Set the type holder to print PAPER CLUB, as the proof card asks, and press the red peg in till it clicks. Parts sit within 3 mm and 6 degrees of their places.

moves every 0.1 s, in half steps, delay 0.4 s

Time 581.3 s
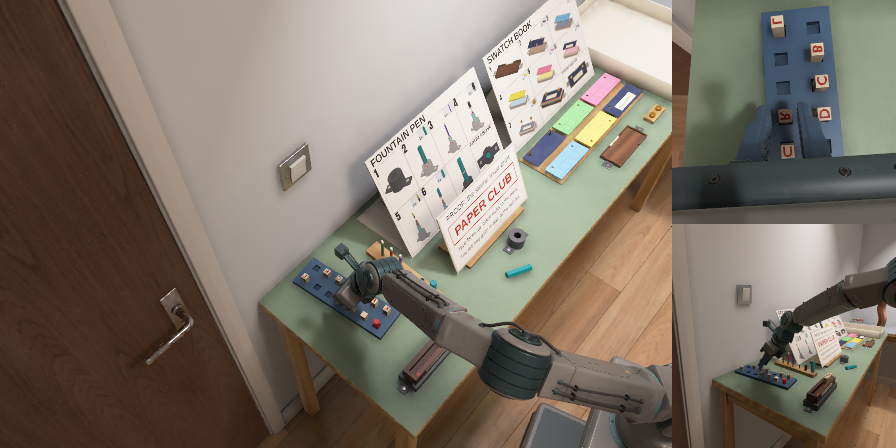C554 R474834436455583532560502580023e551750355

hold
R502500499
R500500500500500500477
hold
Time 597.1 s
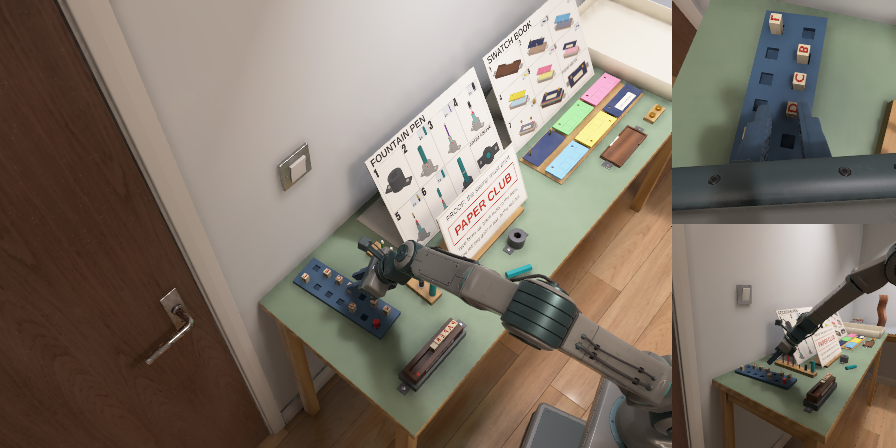C554 R480832442441576526542502591023e561738369

hold
hold
R492520507
R486540512
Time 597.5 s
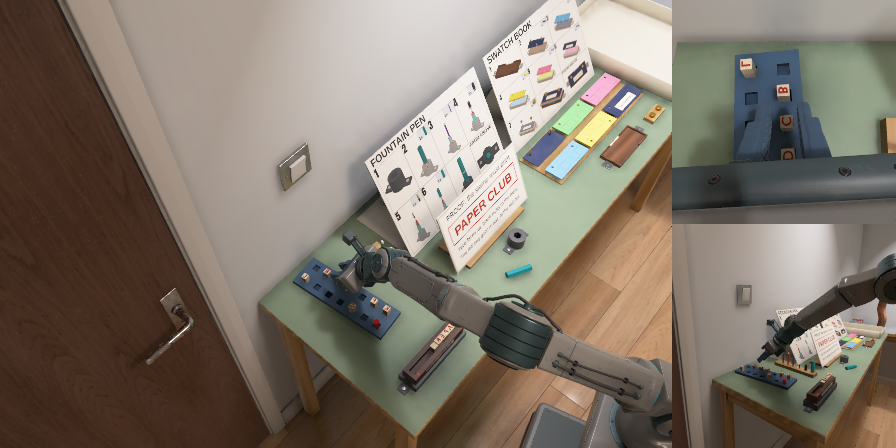C554 R473832449445574539560502580023e554747366

R487548512e484536513
R493536505
R500520500
R500512500
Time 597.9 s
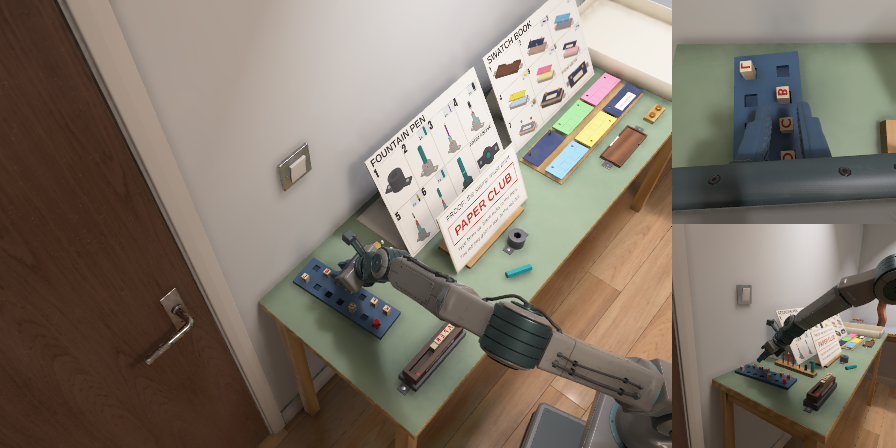C554 R472833450445574540560501580023e553748366

hold
R500502500
hold
R500500500501502502477
